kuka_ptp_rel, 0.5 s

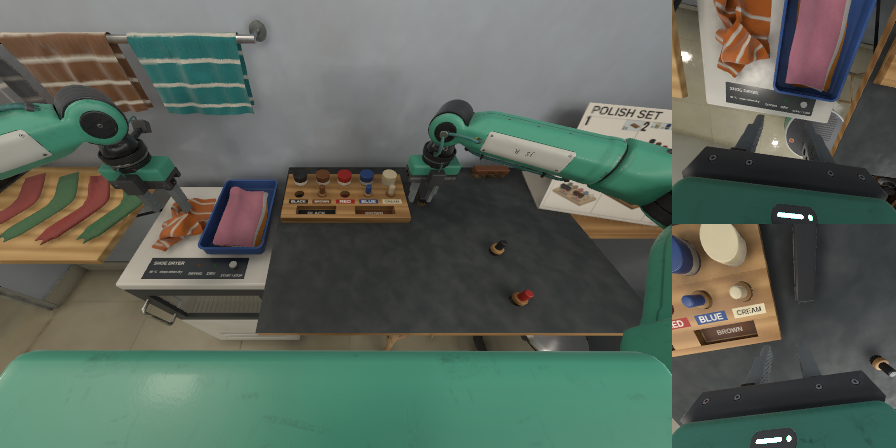R joints 89 48 -90 106 -91 89 -122, 569 -230 949, 0 0 -100, 1 -100 0, 36. L joints 112 73 -107 119 97 -91 45, 477 382 1009, 0 0 -100, 0 -100 0, 58. Torso joints 606. Base. Head 0 52. Camera 130 1 1390, 61 0 -79, 0 -100 0

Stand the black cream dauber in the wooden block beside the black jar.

R: PTP_REL {A1 -0.96, A2 14.40, A3 0.89, A4 8.07, A5 -0.39, A6 0.19, A7 -6.34}
L: PTP_REL {A1 -0.04, A2 -0.03, A3 -0.03, A4 -0.08, A5 -0.01, A6 0.04, A7 -0.05}
